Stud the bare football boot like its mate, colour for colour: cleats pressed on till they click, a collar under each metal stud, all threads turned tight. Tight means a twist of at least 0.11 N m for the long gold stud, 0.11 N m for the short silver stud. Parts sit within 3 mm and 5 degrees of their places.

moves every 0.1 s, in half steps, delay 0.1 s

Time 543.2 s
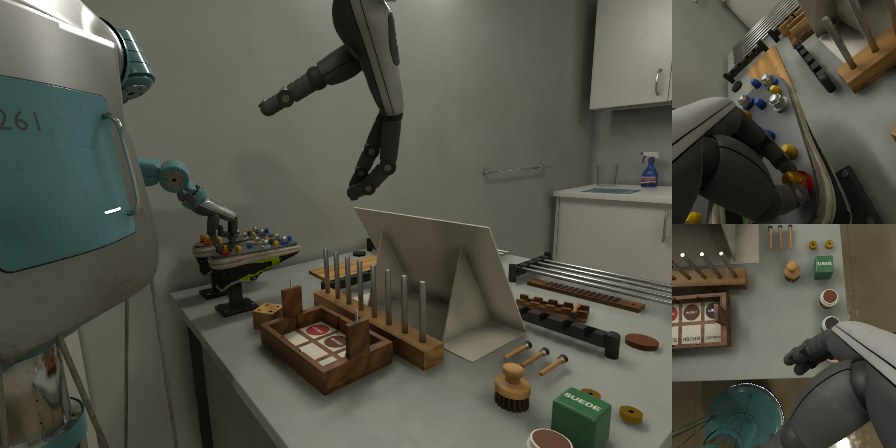C511 R496497346431565531571570511096t515488623i521606624m504606625e465467274 L423557491499600500422499437002t515466624i516441625m506456565e343490442

L502500502500576498500e513496535
L502500500500572500500e519512531
L502500500500570500500e528534522
L502500500500570500500e538548519
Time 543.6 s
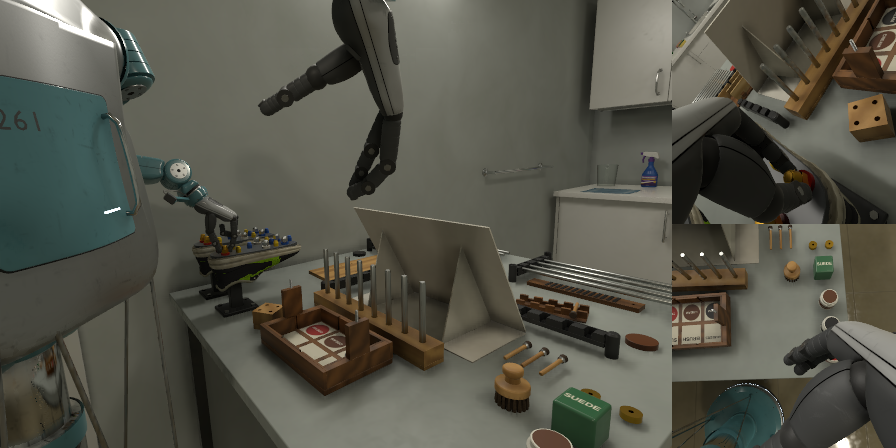C511 R496497346431565531571569511096t515488623i521606624m504606625e465467274 L423557491500600500401500486002t519466624i516442625m506456563e346490447

L502500498500568500500e544550522
L502500498500568500500t497472487i506528486m500499499e548548526
L502500498500568500500e553544530
L502500498500566500500
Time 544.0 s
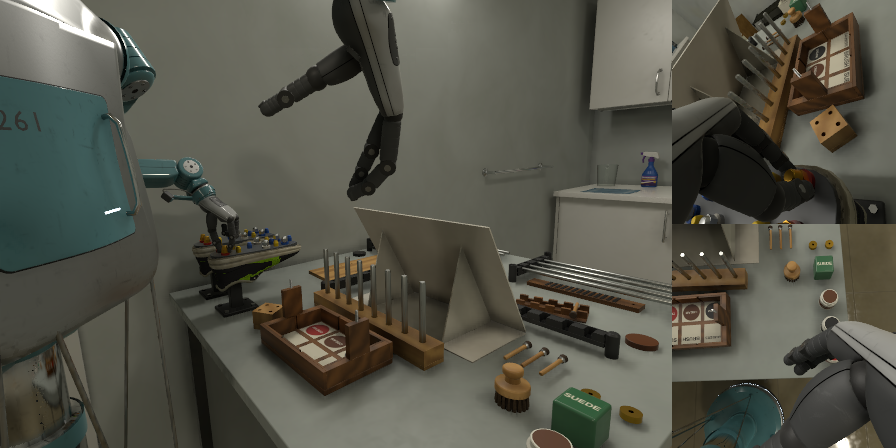C511 R496497346431565531571570511096t515488623i521606624m504606625e465467274 L424557491500600500406500534002t522466624i516441625m506455563e354500451

L500500496500544502500t494473488
L500500496500520502500
Lt491473488
hold
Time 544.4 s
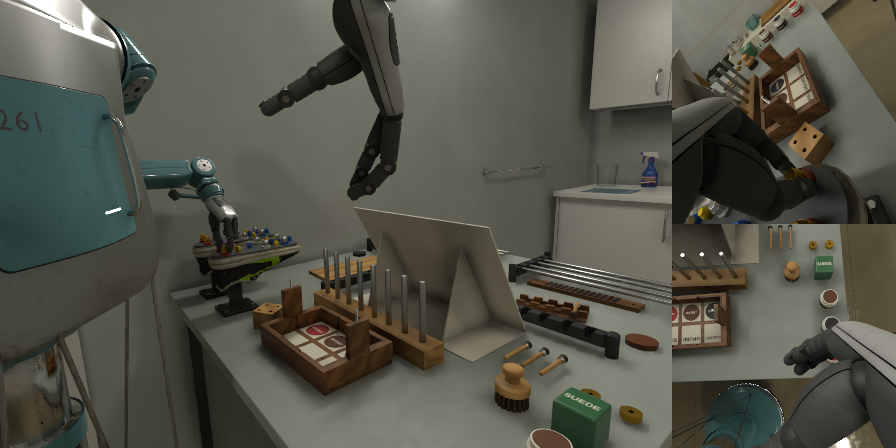C511 R496497347431565531571570511096t515488623i521606624m504606625e465467274 L424557491501600500421501562002t524465624i516442625m506455563e360502457

hold
Lt494485495i503517494
Lt499499500i500502500
Lt500501500i500499500
Lt500501500i500499500
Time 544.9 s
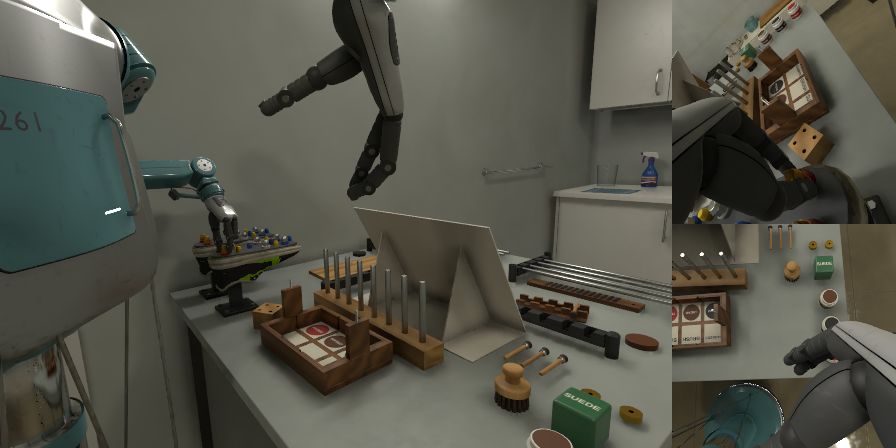C511 R496497346431565531571570511096t515488623i521606624m504606625e465467274 L424557491501600500422501562004t524467624i515440626m506455563e360502457

Lt500501499i500498499
Lt500502499i500498499
Lt497504500i500495500m500500502
Lt494504501m500501507
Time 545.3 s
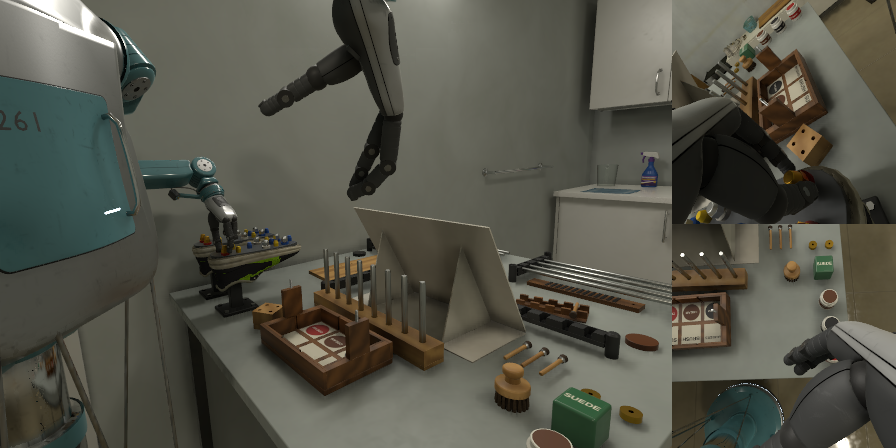C511 R496497346431565531571570511096t515488623i521606624m504606625e465467274 L424557491500600500422500562008t524469624i515438625m506455563e360502457

Lt493502501m500501505
Lt495501500m500501507
Lt497500500m500500505
Lm500500505
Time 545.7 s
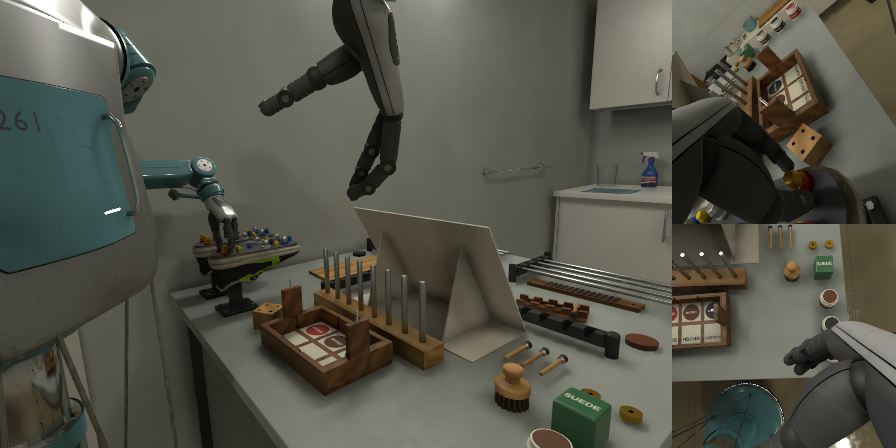C511 R496497346431565531571570511096t515488623i521606624m504606625e465467274 L424557491500600500422500562012t517472624i515434626m507456570e360502457

Lt499500500
L500498500
L500482500500496500500e498502494
L498464502500490500500e497508486
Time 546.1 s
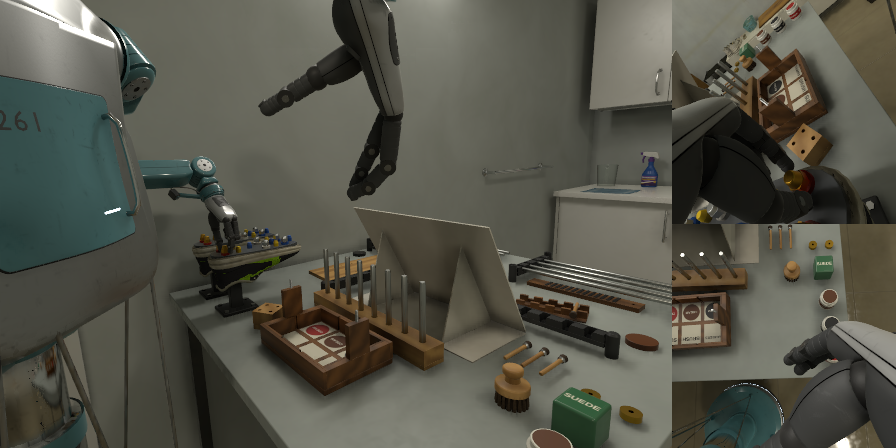C511 R496497346431565531571570511096t515488623i521606624m504606625e465467274 L424557491500600500422500562012t516472624i515434626m507456574e360502457

L498466502500472500500e497522468
L496482504500452500500e490524455
L494492504500442500500e484520449
L495494506500440500500e484516447
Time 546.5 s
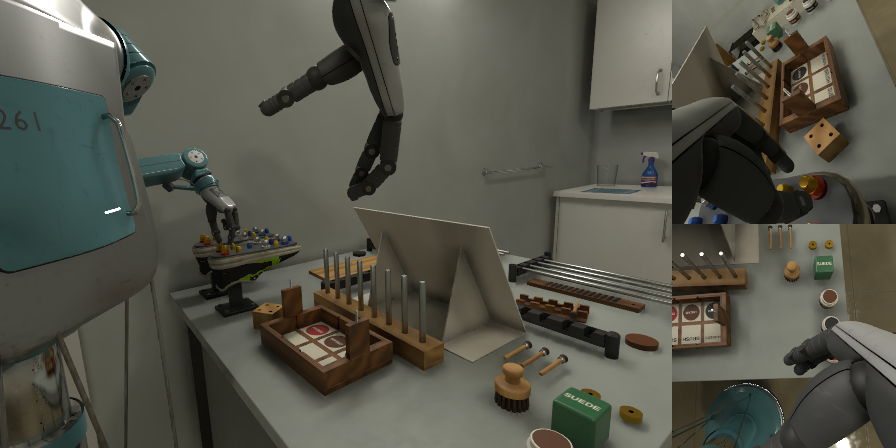C511 R496497346431565531571570511096t515488623i521606624m504606625e465467274 L423551491500600500409500541012t516472624i515434626m507456574e359506452

L495496506500440500500
L495496506500442500500
L495498506500442500500
L497498506500440500500
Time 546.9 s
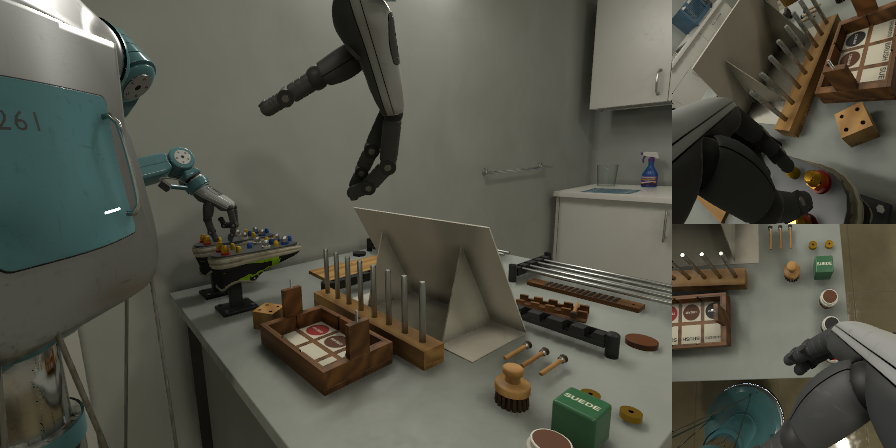C511 R496497346431565531571570511096t515488623i521606624m504606625e465467274 L422550493500600500400500499012t516472624i515434626m507456574e356509441

L497498506500440500500
L495498506500442500500e500514456
L495498506500442500500e489498467
L495498506500440500500e478484478
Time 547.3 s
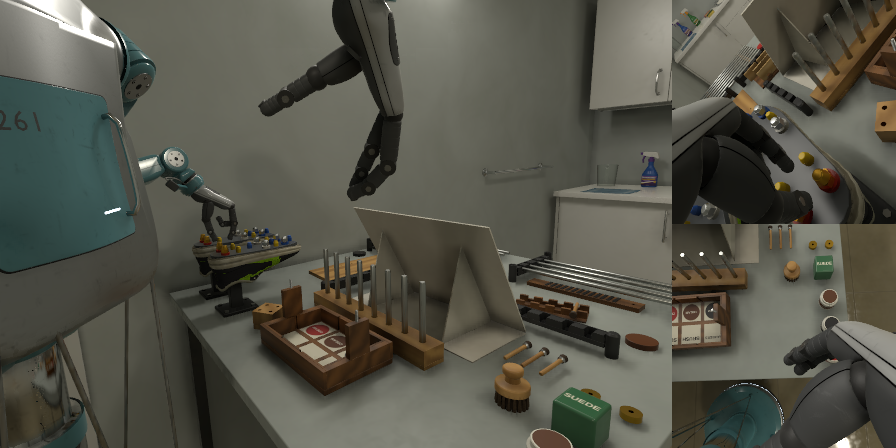C511 R496497346431565531571570511096t515488623i521606624m504606625e465467274 L421550494500600500409500457012t516472624i515434626m507456574e356512431

L495498506500440500500e477480486
L495498506500440500500e483484491
L495498506500440500500e490490497
L495498506500440500500e496496504
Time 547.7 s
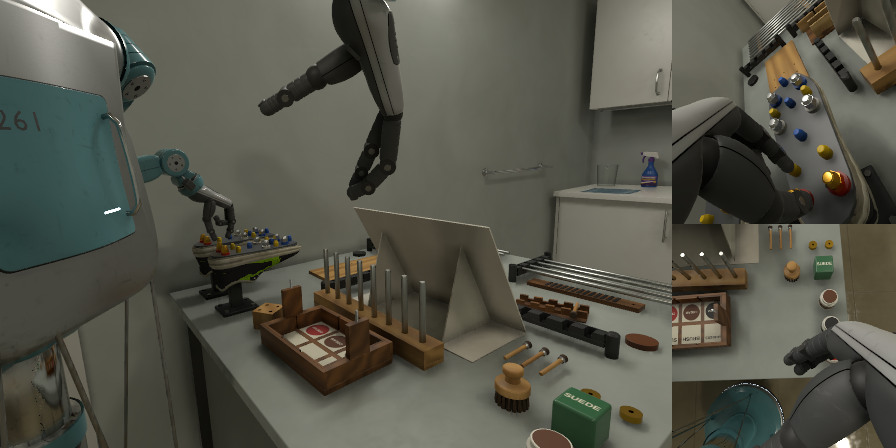C511 R496497346431565531571570511096t515488623i521606624m504606625e465467274 L420549496500600500436500423012t516472624i515434626m507456574e352509428

L495498506500442500500e501500512
L495498506500440500500e513512513
L495500508502440500500e529530508
L497500508502440500500e544544502
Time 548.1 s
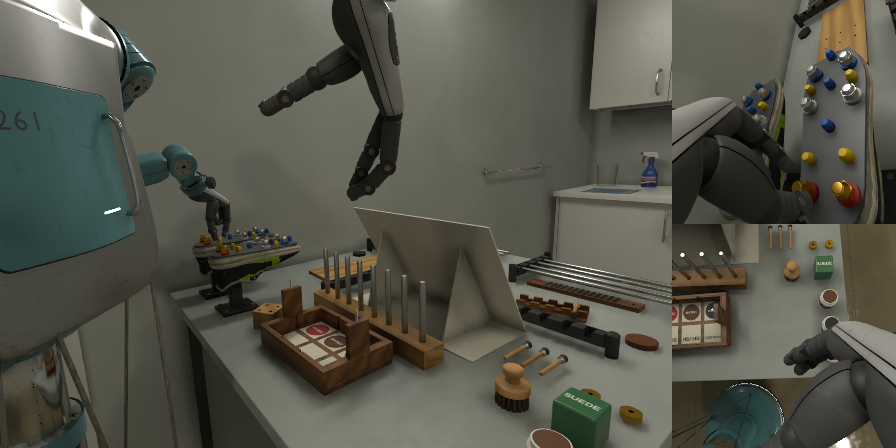C511 R496497346431565531571570511096t515488623i521606624m504606625e465467274 L418549497500600500474500404012t516472624i515434626m507456574e353509430

L495500508500442500500
L491500511500446500500
L493500509500466500500
L496500504
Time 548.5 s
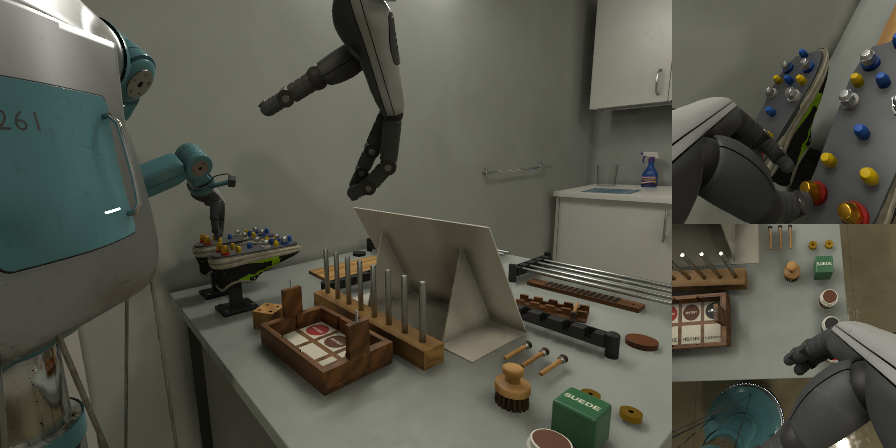C511 R496497346431565531571570511096t515488623i521606624m504606625e465467274 L417549499500600500513500401012t516472624i515434626m507456574e363518431

hold
hold
L500500500500500500500
L502506500500494500500
L502516498500484500500
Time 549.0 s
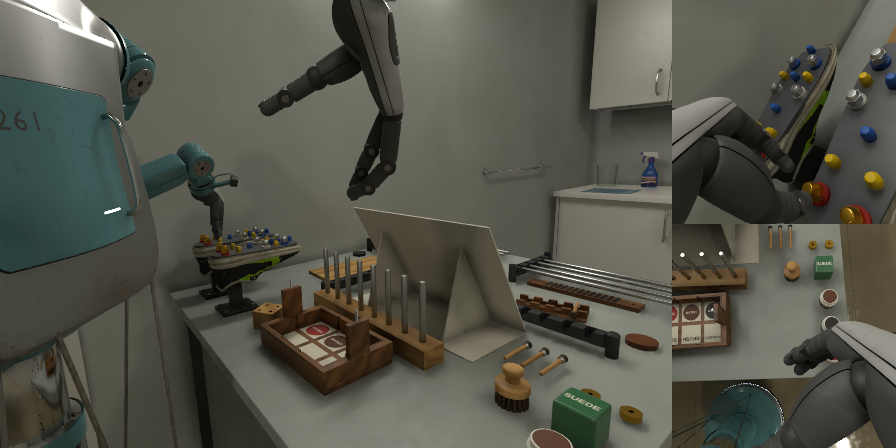C511 R496497346431565531571570511096t515488623i521606624m504606625e465467274 L417549499500600500515500401012t516472624i515434626m507456574e364519431

L500522498500480500500
L500524498
L500524498
L500520500
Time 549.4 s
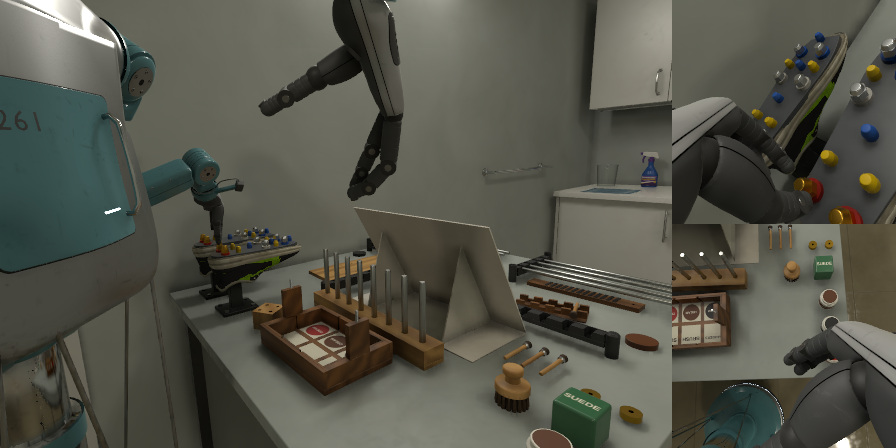C511 R496497346431565531571570511096t515488623i521606624m504606625e465467274 L417553499500600500525500403012t516472624i515434626m507456574e368522429

L500514502
L500510500
L500506500
hold
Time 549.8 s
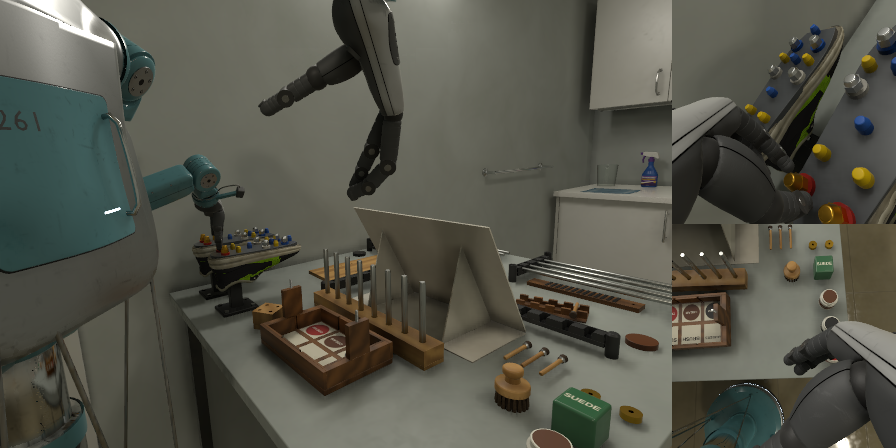C511 R496497346431565531571570511096t515488623i521606624m504606625e465467274 L417556499500600500525500403012t516472624i515434626m507456574e368522428

hold
Lt500498500i500503500
Lt499495500i500506500
Li500506500
Lt500495500i501507500
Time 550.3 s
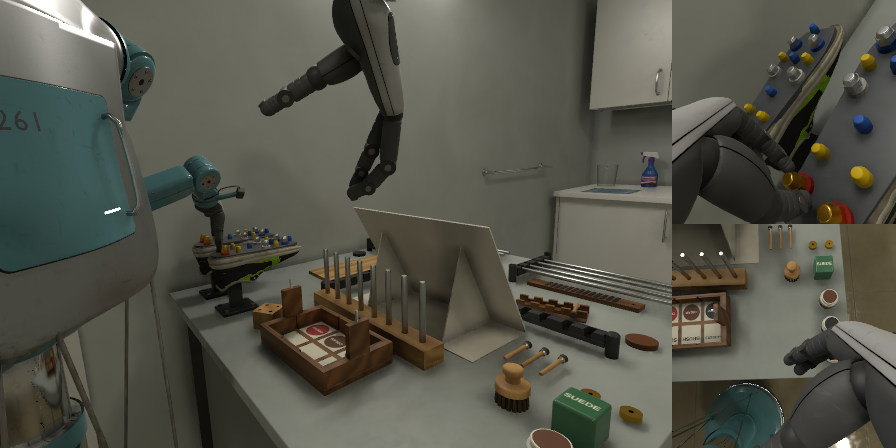C511 R496497346431565531571570511096t515488623i521606624m504606625e465467274 L417556499500600500525500403009t515470624i516436626m507456574e368522428

Lt500501500i501507500
Lt500496499i500505498
Lt501488496i502512495m500500498
Lt502480493i503518492m500500497
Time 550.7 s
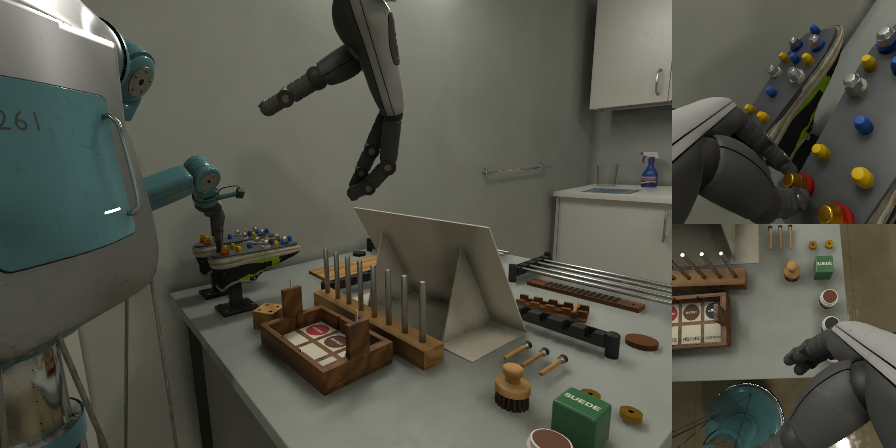C511 R496497346431565531571570511096t515488623i521606624m504606625e465467274 L417556499500600500525500403005t515469625i516441626m507456574e368522428

L500500498500504500500t502478492i503520491m500500497
L500500500500540500500i504520492m500500497
L500500500500584500500m500500497e411428511
L500500500500606500500m500500497
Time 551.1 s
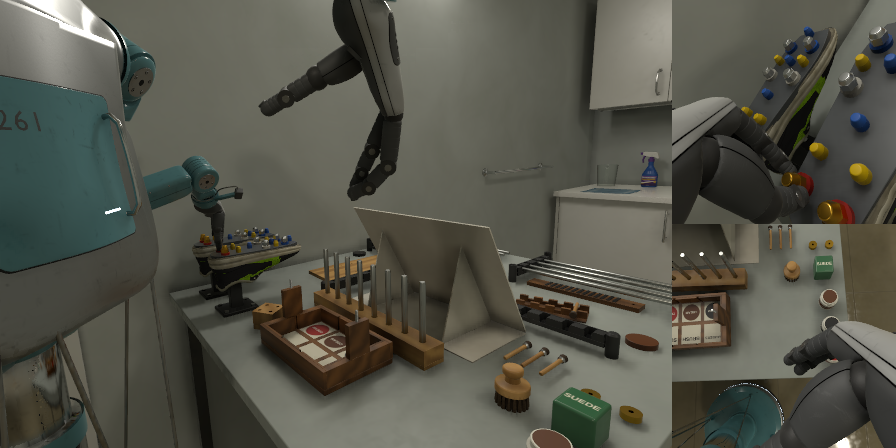C511 R496497346431565531571570511096t515488623i521606624m504606625e465467274 L417557499500600500515500401003t515467624i516442625m507456570e365520428

L502500502500610500500t504480493m500500497
L502498502498600500500
L502500500498588498500t507480493i498520491m500500497e455394566
L502500500498582498500e484442544
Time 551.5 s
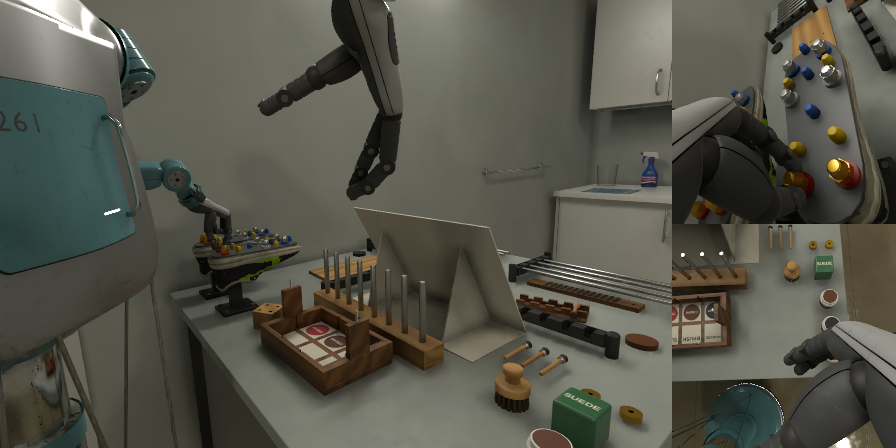C511 R496497346431565531571570511096t515488623i521606624m504606625e465467274 L417557499499600500443500418002t512466624i522442626m507456567e345497437

L500500500500582500500t507479493m500500497e503480532
L500500502500582500500t506479493i502519492m500499498e511494535
L500500502500588500500e521510540
L502500500500596500500e541542539
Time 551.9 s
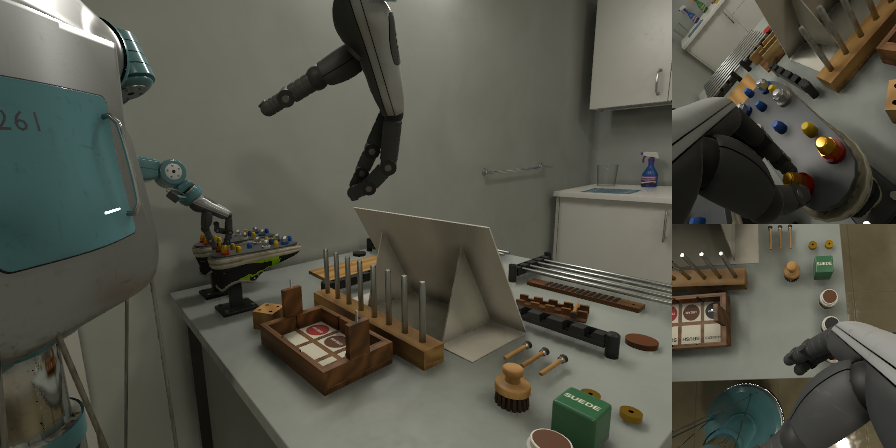C511 R496497346431565531571570511096t515488623i521606624m504606625e465467274 L417557499499600500407499464003t517467624i516442625m507456563e344489446

L504500500498606498500t500480493i504520492e562566541
L502500498498612498500e577564552
L502500498500614500500e579544562
L502500496500614502500
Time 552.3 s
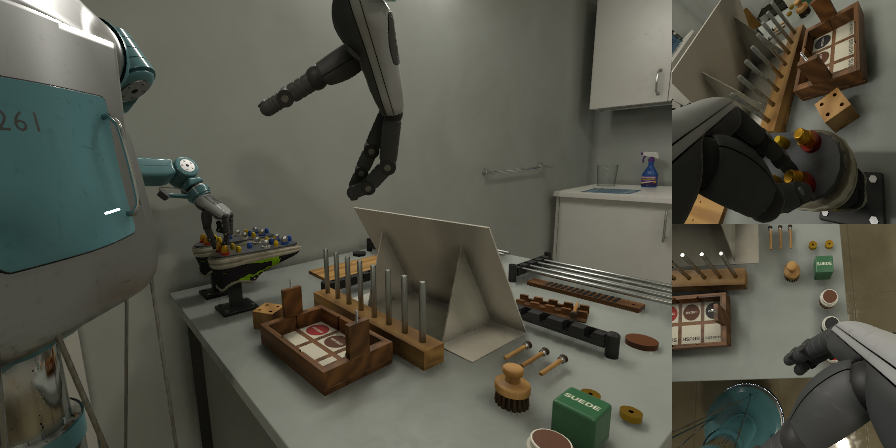C511 R496497346431565531571570511096t515488623i521606624m504606625e465467274 L418557499501600500406500535003t519466624i518441626m507455563e356499455

L502500496500612502500
L500500498500612502500
L500500498500596500500t501488496i500514495
L500500498500554500500t501498499i500502499
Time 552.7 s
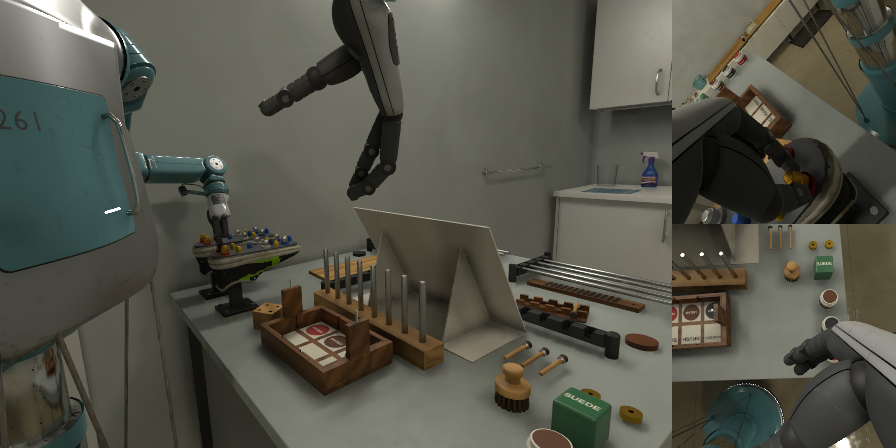C511 R496497346431565531571570511096t515488623i521606624m504606625e465467274 L418557499500600500462500592003t517466624i519441626m507455563e368497470

Lt500501500i500499500
Lt500501500i500498500
Lt500501500i500498500
Lt500502500i500498500
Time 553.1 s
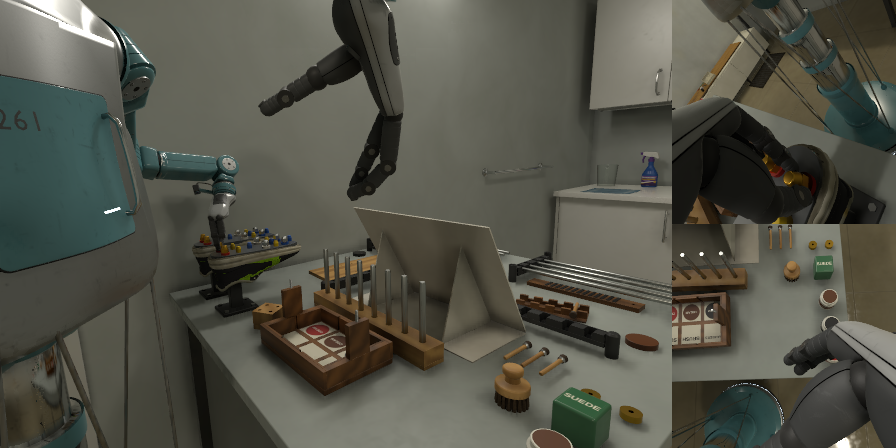C511 R496497346431565531571570511096t515488623i521606624m504606625e465467274 L418557499500600500485500599007t517469625i519439626m507455563e372495474

Lt500505500i499496500m500501503
Lt499504500i498496500m500500506
Lt498502500i497497500m500500506
Lt499500500m500500506
L500498502500484500500t499499500m500501505
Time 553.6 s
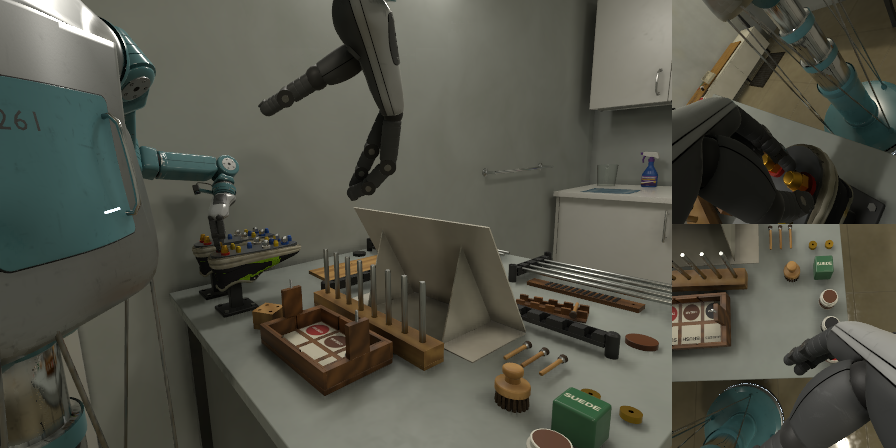C511 R496497346431565531571570511096t515488623i521606624m504606625e465467274 L418557499500600500484500599013t516473625i517434626m507455568e372495474

L500494502500440500500m499500502
L500494500500402500500m499500502e449522444
L498494500500386500500m500500502
L498496500500384500500
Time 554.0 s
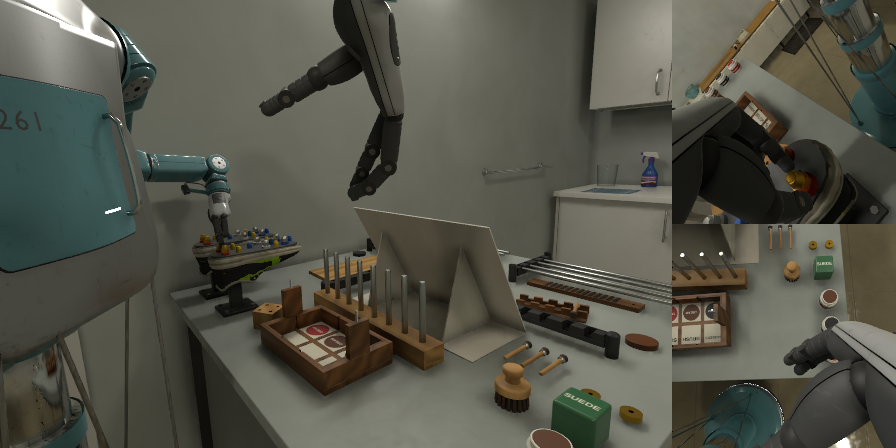C511 R496497346431565531571570511096t515488623i521606624m504606625e465467274 L418556499500600500449500586012t515472625i516434626m506456572e366498468

L498498502500384500500
L498500502500386500500
L498500500500386498500
L500500498500384498500e487538395
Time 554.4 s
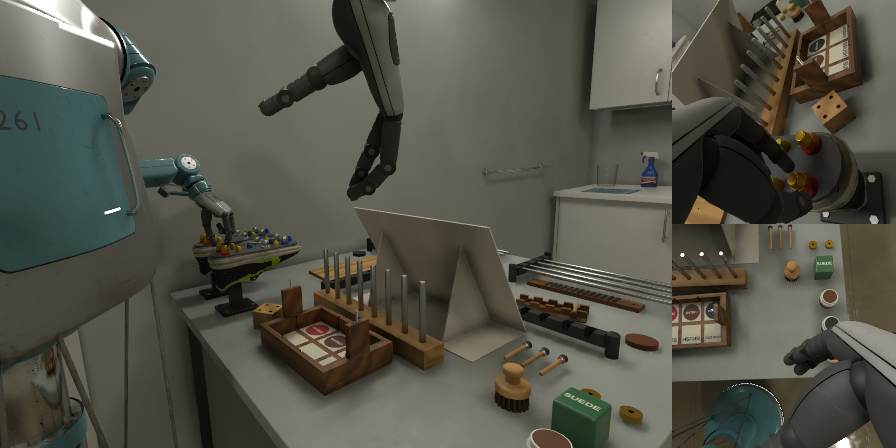C511 R496497346431565531571570511096t515488623i521606624m504606625e465467274 L417555499499600500402499520012t515472625i516434626m506456574e356504449

L500500498500386500500
L500500500500388500500e506528423
L498502500500390500500e501514446
L498502500500390500500e509516467
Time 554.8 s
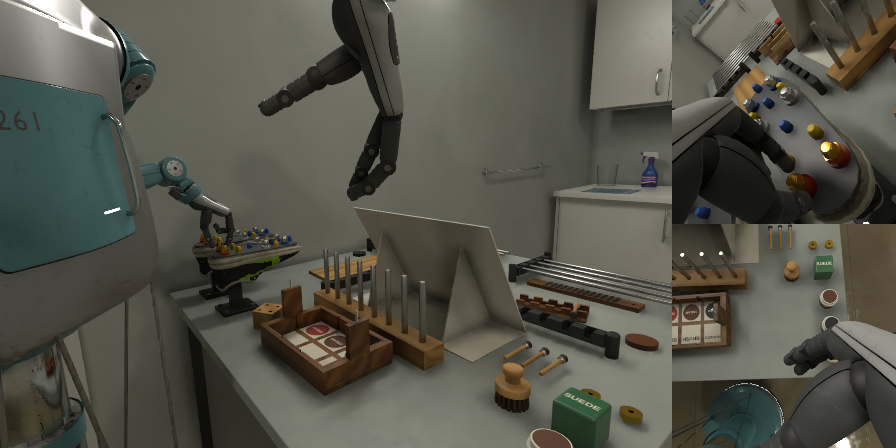C511 R496497346431565531571570511096t515488623i521606624m504606625e465467274 L417555499499600500419499442012t515472625i516434626m506456574e355511430

L500500500500386500500e525526490
L500498500502384500500e535530515
L500498502502384500500e555540530
L498500502502382502500
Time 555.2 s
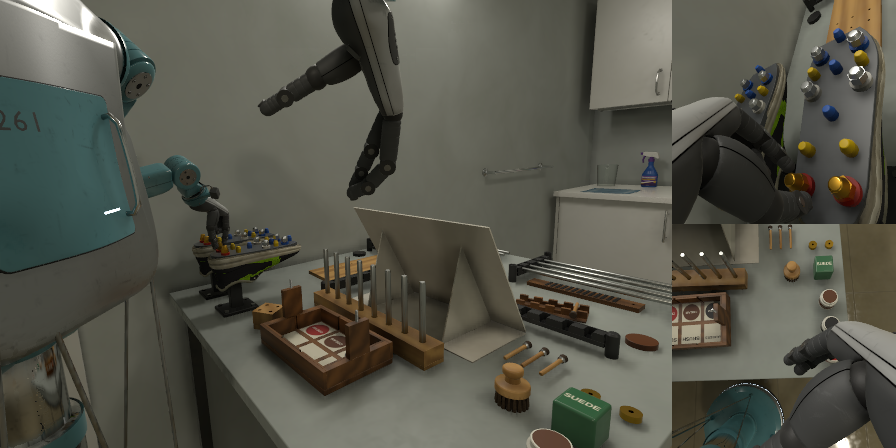C511 R496497346431565531571570511096t515488623i521606624m504606625e465467274 L417555499500600499486499401012t515472625i516434626m506456574e359516427

L498502500500382502500e621568526
L500504498498386502500
L500504500498404502500e624544516
L500504500500422502500e647540484
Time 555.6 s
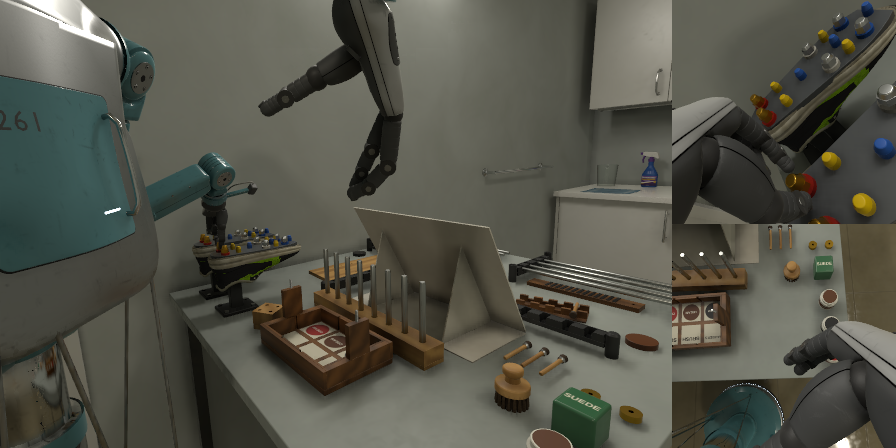C511 R496497346431565531571570511096t515488623i521606624m504606625e465467274 L417555499501600501564500423012t515472625i516434626m506456574e381528431

L500506500498432502500e660530469
L501508494496450502500e623512480
Le558502493
hold
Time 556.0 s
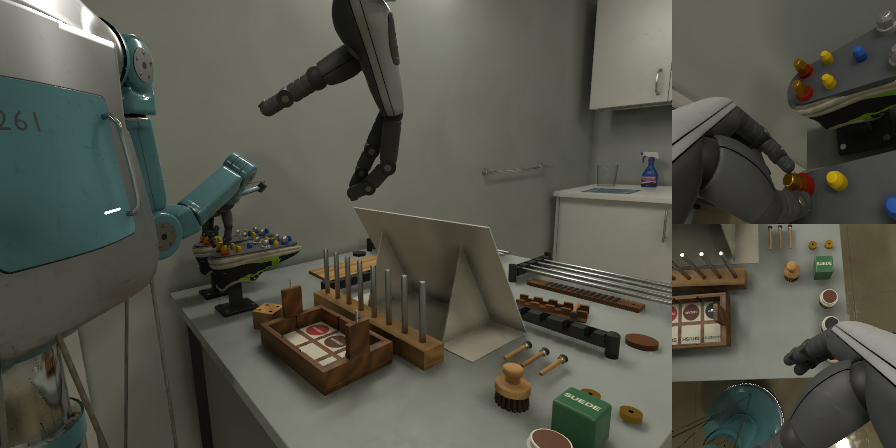C511 R496497346431565531571570511096t515488623i521606624m504606625e465467274 L417556499501600500592500462012t515472625i516434626m506456574e409534428

hold
L500502500500500500500
hold
hold
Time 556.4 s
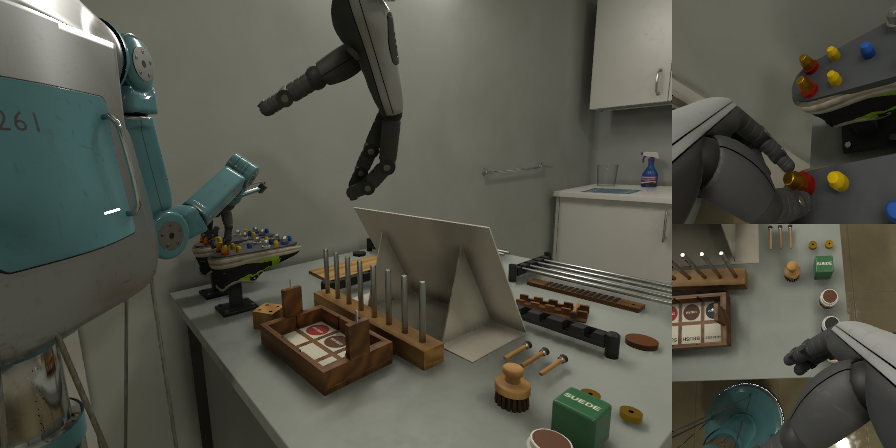C511 R496497346431565531571570511096t515488623i521606624m504606625e465467274 L417556499500600500593500464012t515472625i516434626m506456574e411534428

hold
Lt500497500i500504500e512500495
Lt500495500i500507500
L502500500t500495500i500507500
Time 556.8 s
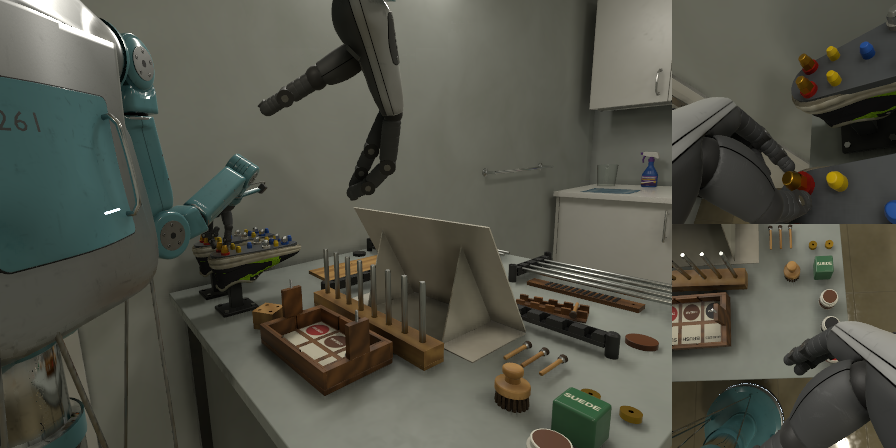C511 R496497346431565531571570511096t515488623i521606624m504606625e465467274 L417557499500600500593500464010t515471625i516436626m506456574e412534427

Lt500495500i500507500
Lt500495500i500502499
Lt501493498i502511497m500500499
Lt501485494i503518493m500500497
L500500500t502480492i504524490
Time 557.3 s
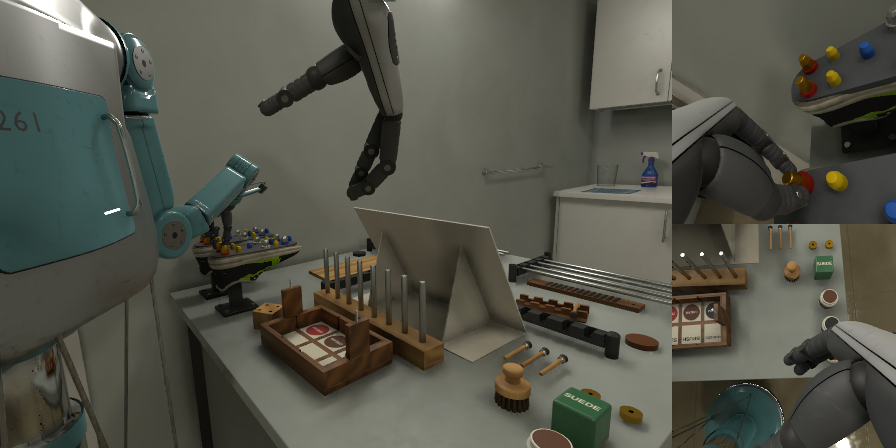C511 R496497346431565531571570511096t515488623i521606624m504606625e465467274 L417557499500600500593500464004t515467625i516439626m506456574e412534427

L500500500500508500500m500500497
L500498502500546500500m500500497
L500498504500588500500m500500497e384496476
L500498504502610500500t506481493m500500497e317474497
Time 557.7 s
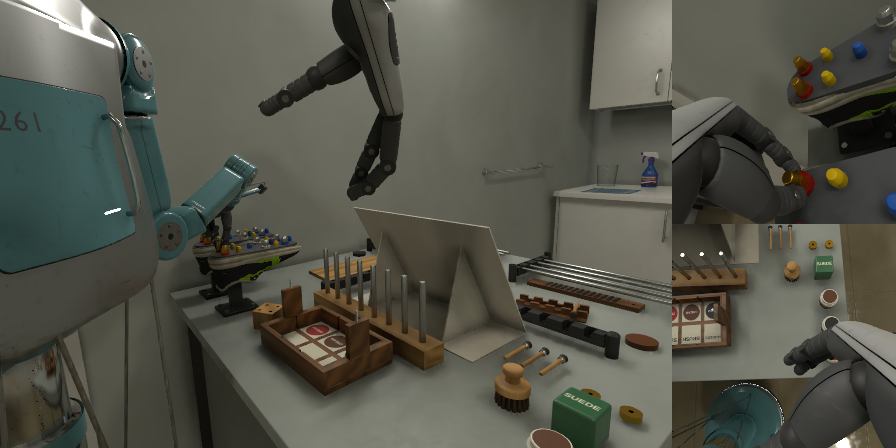C511 R496497346431565531571570511096t515488623i521606624m504606625e465467274 L417557499500600500588500452002t513466624i520441626m507456570e409534425

L498498504502612500500e287438524
L500498502500610498500t508480492m500500497e300406537
L502498502498608498500e338396530
L502500502498608498500i499520491m500500497
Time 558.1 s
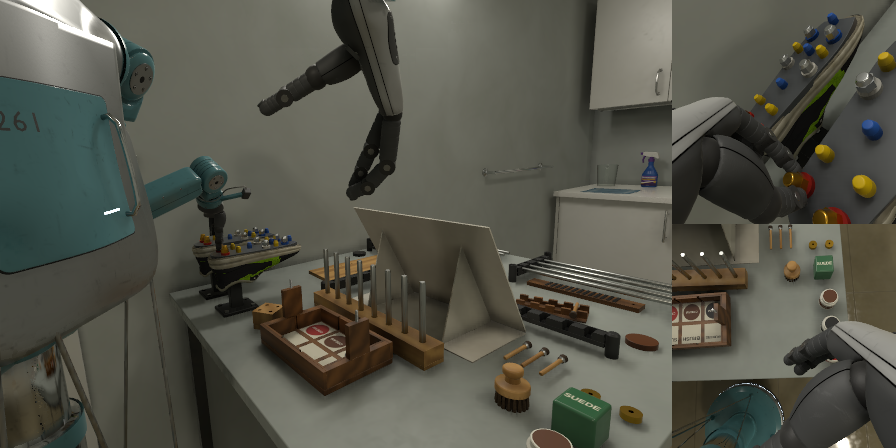C511 R496497346431565531571570511096t515488623i521606624m504606625e465467274 L417557499499600501528501404003t513467624i520443626m507456567e370523428

L502500502498612498500e398392529
L500498502498604498500t507479493m500499498
L500498502500592498500i503520492m500499498
L500500500500582498500e466414555
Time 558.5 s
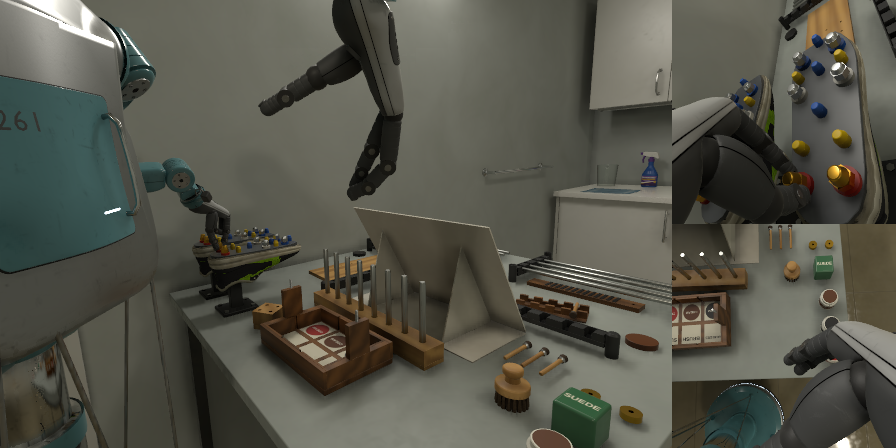C511 R496497346431565531571570511096t515488623i521606624m504606625e465467274 L417557499499600500452499412003t518467624i516442625m507456564e348501435

L500500500498580498500t501479492e489456537
L502500500498580498500e505486532
L502500500500580500500t499480493e513496537
L502500502500588500500e529524538
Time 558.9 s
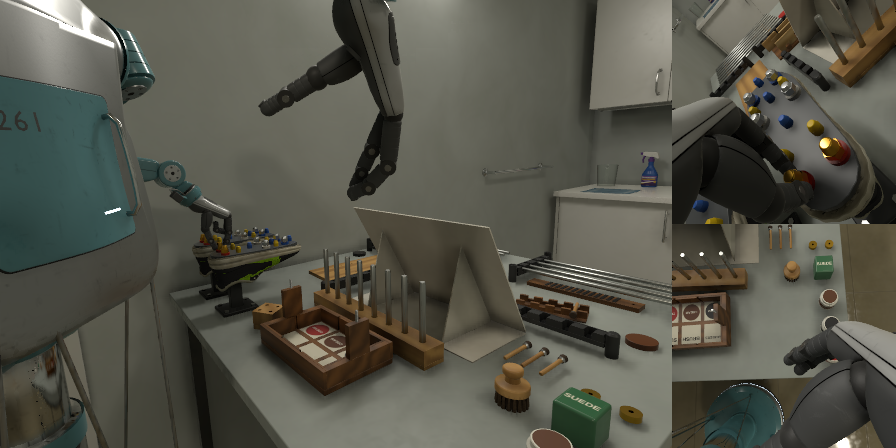C511 R496497346431565531571570511096t515488623i521606624m504606625e465467274 L417557500499600500412499453003t520466624i515441626m507455562e344489444

L504500502500600500500e549554538
L504498500500610498500t497480493i504521491e568568545
L502500500500614498500e577556558
L502500500500616500500e573520576
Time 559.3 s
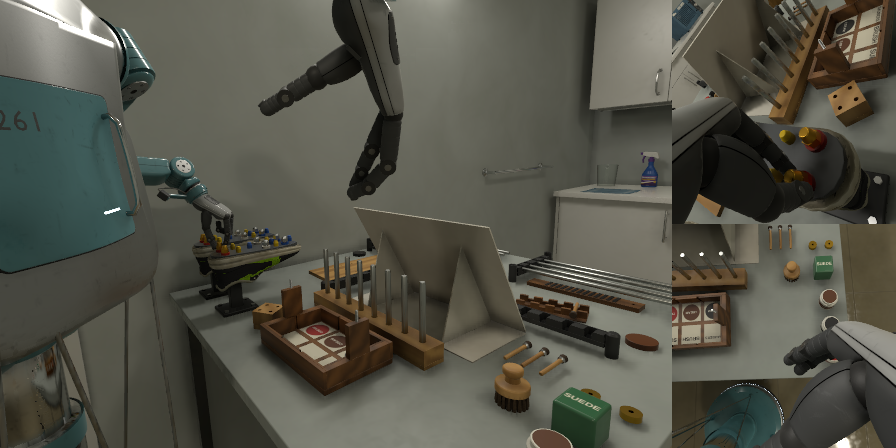C511 R496497346431565531571569511096t515488623i521606624m504606625e465467274 L417557500500600500402500520003t520466624i516441626m507455562e353498452

L502498500500618502500
L502498500500618502500
L502500500500616502500t497482493i503520492
L502498500500584502500t499492497i502509497
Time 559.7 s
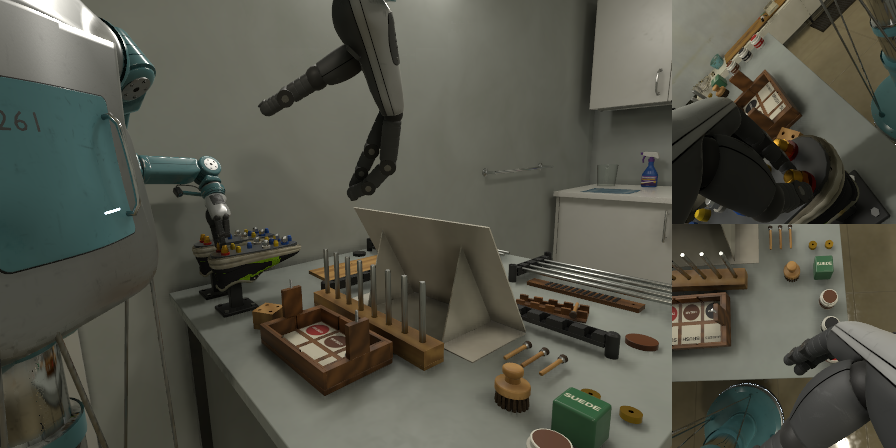C511 R496497346431565531571570511096t515488623i521606624m504606625e465467274 L418557499501600500449500586003t519466624i516441626m507455562e366498468

L500498500500538502500t500501500i500501500
Li500499500
Lt500502500i500499500
L500500502t500502500i500499499
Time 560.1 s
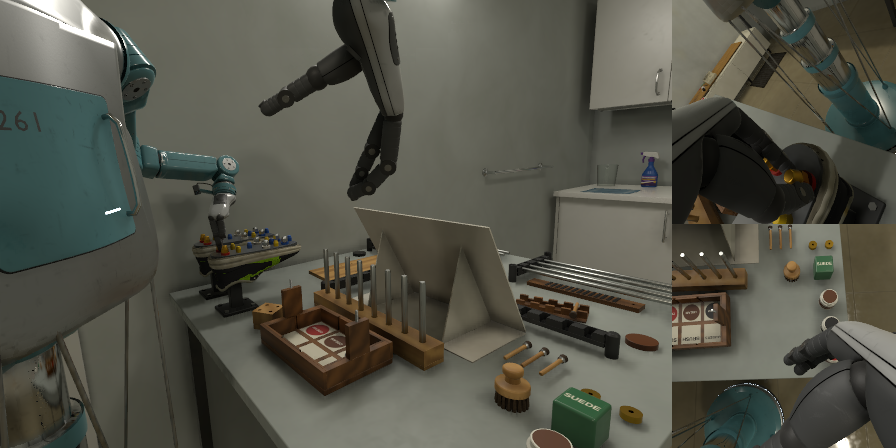C511 R496497346431565531571570511096t515488623i521606624m504606625e465467274 L418557499501600500484501599006t520468624i515439626m507455562e372494474

Lt500504500i500497499
Lt498504500i500495499m500501505
Lt497503500m500501504
Lt497501500i500498500m500501508
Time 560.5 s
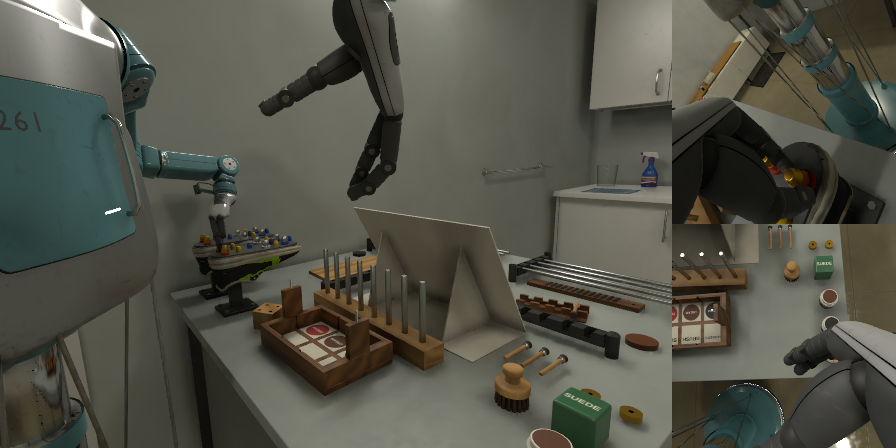C511 R496497346431565531571570511096t515488623i521606624m504606625e465467274 L418557499500600500484500599011t519471624i515435625m507455564e372494475

Lt498500500m500500505
L500498500500468500500t498500500i500501500m500499504
L500494500500422500500m500500502
L498494500500394500500m500500502
